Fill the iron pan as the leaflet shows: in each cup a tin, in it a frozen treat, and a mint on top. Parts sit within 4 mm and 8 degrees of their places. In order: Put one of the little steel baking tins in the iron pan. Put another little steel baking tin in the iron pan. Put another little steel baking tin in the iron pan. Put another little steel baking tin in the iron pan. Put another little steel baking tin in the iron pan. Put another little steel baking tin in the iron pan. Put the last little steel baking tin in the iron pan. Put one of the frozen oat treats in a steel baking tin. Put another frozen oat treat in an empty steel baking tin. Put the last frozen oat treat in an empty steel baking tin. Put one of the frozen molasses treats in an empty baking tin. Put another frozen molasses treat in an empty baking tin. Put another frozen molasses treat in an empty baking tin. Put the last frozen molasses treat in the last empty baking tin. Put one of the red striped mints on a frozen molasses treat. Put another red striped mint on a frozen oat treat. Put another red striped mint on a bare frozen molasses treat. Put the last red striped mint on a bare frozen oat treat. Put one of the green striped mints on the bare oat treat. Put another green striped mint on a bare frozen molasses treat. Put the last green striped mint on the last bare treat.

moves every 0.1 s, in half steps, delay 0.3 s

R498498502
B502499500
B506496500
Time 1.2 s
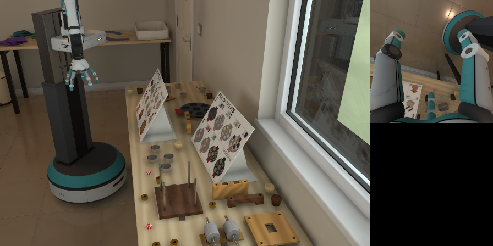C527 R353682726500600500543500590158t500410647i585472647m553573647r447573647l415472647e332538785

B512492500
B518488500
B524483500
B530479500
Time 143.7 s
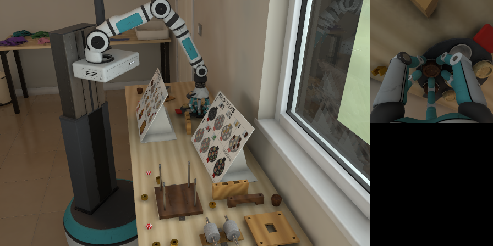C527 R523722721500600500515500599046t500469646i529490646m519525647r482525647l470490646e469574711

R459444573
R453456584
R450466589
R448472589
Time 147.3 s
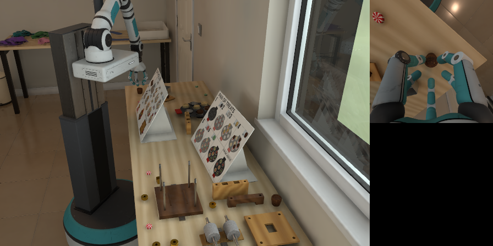C527 R422714814500600500515500599048t500467646i531490646m519526646r481526646l470490646e409561767

R500526498t500499501m501502501r499501501l498500501
R500516498m502503501r498503501
R500508498t500503500i498501501m499498501r501499501l502501501
R499504496t500507500i495502500m496494500r504495500l506502500
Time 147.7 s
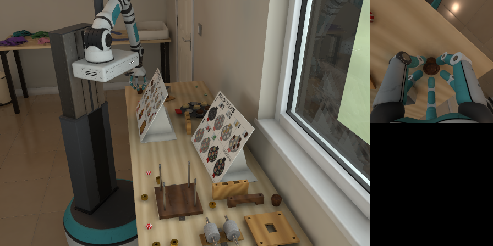C527 R422723814500600500515500599044t500468646i529491646m517523646r483524646l472491646e410567771

Rt500510500i491503500m494492500r506492500
Rt500505500i495502500m496495500r503495500l506502500
R502498498t500500499i495502500m500500499r500499500l501500500
Rt500504498i496501498m496495497r503495497l505502498
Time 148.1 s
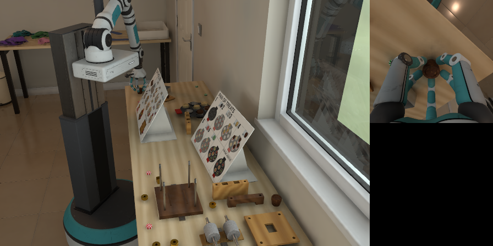C527 R422725814500600500515500599039t500472647i527491647m516522647r484523647l474492647e411570772

Rt500508496i492502495m494492495r506492495l509503495
Rt500507497i493502496
hold
R504498497t500506498
hold
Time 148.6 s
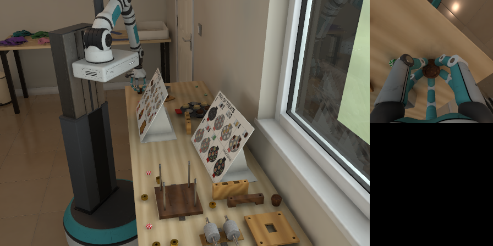C527 R423725814500600500515500599035t500475646i524492646m515521647r485521647l476492647e411570772

hold
hold
R501486496
R505468495
R520444488
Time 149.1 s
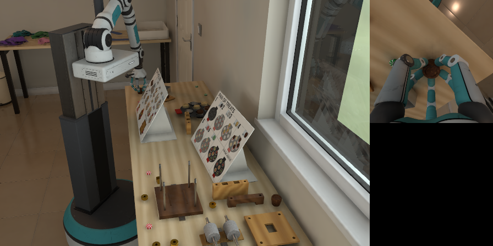C527 R423725814500600500515500599035t500474647i524492646m515520647r485521647l476492646e411570772

R537426479
R561426466
R579438457
R591454452
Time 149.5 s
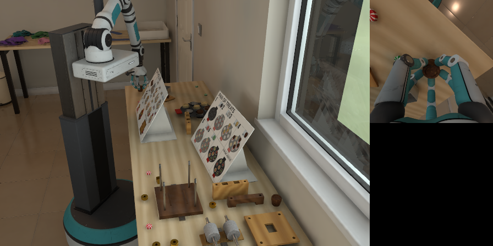C527 R425719813500600500515500599035t500475647i524492646m515520647r485521647l476492646e411565769

R594464450
R596474447
R598478449
R600482449
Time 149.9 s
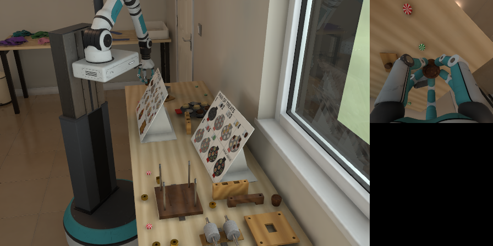C527 R440706805500600500515500599035t500475647i524492646m515520647r485521647l476492646e419554758

R600484447
R597486445
R597488445
R595494441
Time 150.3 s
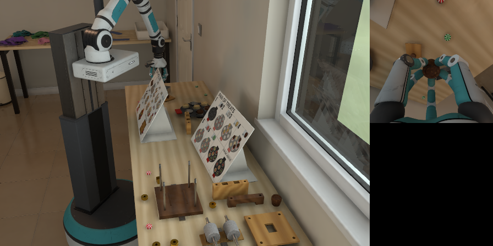C527 R461701794500600500515500599035t500475647i524492646m515520647r485521647l476492646e429552750

R592498436
R587502431
R584506427
R582514426
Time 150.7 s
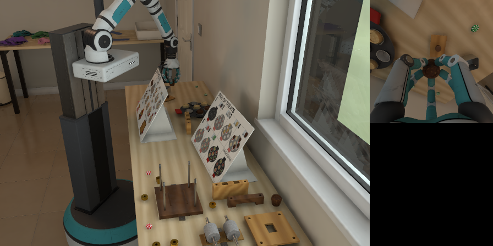C527 R482699783500600500515500599035t500475647i524492646m515520647r485521647l476492646e439553742

R578522426
R569534432
R558542440i493503497m495493497l507502497
R537536458
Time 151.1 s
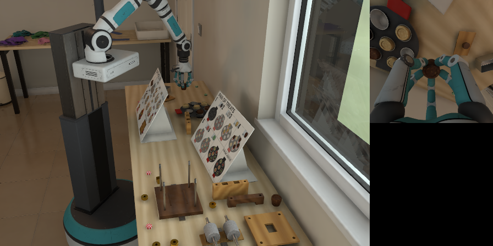C527 R501701768499600500515500599035t500475647i524492646m515520647r485521647l476492646e449557734

R520524476
R506512489
hold
hold
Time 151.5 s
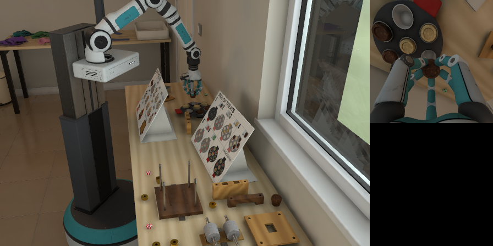C527 R514709755499600500515500599035t500475647i524492646m515520647r485521647l476492646e458565729

hold
hold
hold
hold
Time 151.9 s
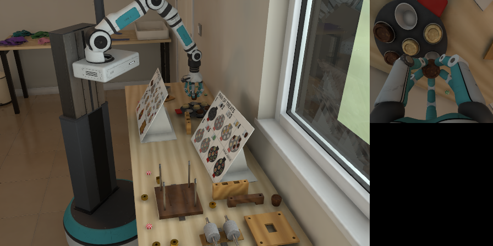C527 R515711754500600500515500599035t500475647i524492646m515520647r485521647l476492646e459566728

R494496501
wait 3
R498508498
R496520499
R496532501
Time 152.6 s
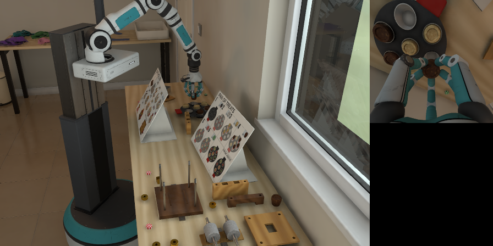C527 R515711754500600500515500599035t500475647i524492646m515520647r485521647l476492646e459566729

R496538501
R496538501
R498530500t500505498i494502498m496495498r504495498l505502498
R498520498t500502499i498501499m499498499r501498499l502501499
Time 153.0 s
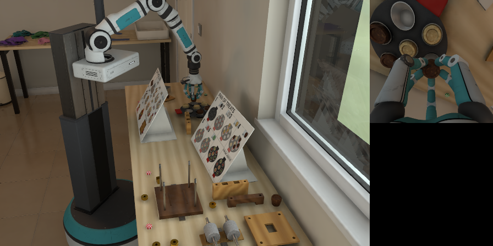C527 R515715754500600500515500599035t500475647i524492646m515520647r485521647l476492646e460569729

R498512498t500499500i501500500m500501500r499500500l499500500
hold
R498500500t500499500i501500500m500501500r500501500
Rt500499500m501501500r500501500l499500500
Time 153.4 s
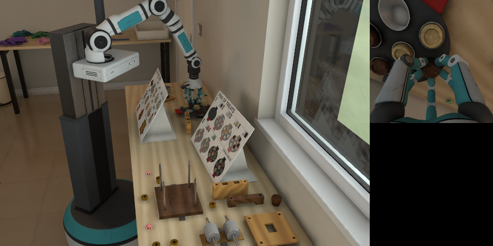C527 R514722754500600500515500599036t500474647i525492647m515521647r485521647l475492647e463574731

Rt500497500i503499500m502502500r498503500l497499500
Rt500495500i504498500m503503500r497504500l495498500
Rl497499500
Rt500498500i502499500r499501500
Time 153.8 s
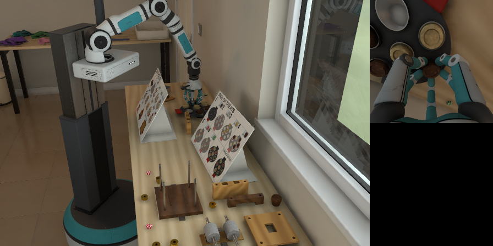C527 R515723755500600500515500599039t500473647i526492647m516522647r484522647l474492647e463575731

R497492496
R497478494
R497458484t500498500i502499500m501502500r499502500l498499500
R497438464t500495500i506498500m503505500r496505500l494498500
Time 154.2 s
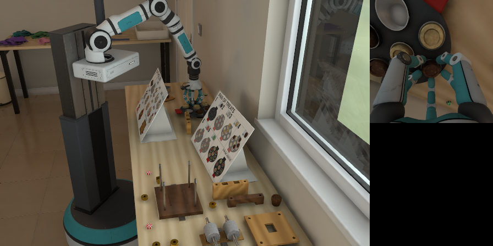C527 R515723755500600500515500599047t500468647i530490647m519525647r481526647l470490647e463575731

R497428442t500491500i509497500m505507500r495507500l491497500
R497428421t500490500i510497500m506509500r494509500l489496500
R497434409t500489500i511497500m507509500r493509500l489496500
R498440403t500491500i509497500m506508500r494508500l491497500
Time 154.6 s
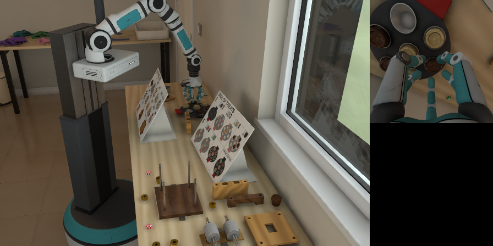C527 R515715751500600500515500599051t500466647i532489647m520527647r480527647l468490647e461568728

R500446400m504505500
R499450398m502503499
R499452396
R498454394
